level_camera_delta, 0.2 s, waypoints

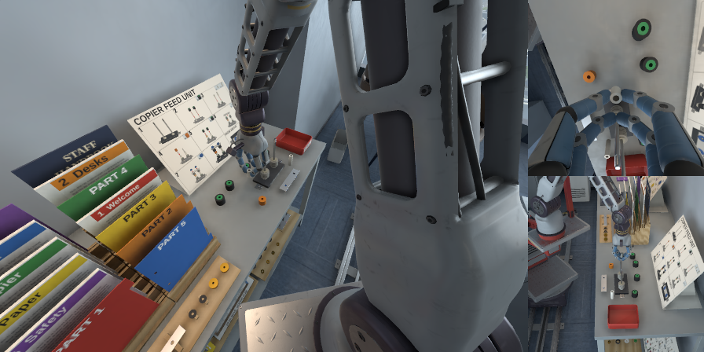R -36 461 462, 0 100 1, -78 0 63, 11, tips 18 -13 146, 18 14 146, -18 7 144, -18 -7 144. Head -9 47. Camera 574, 0 73 68, 100 0 0

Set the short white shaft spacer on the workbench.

R486546485500493501489t500508497i500487495m500494498r500506498 E499500
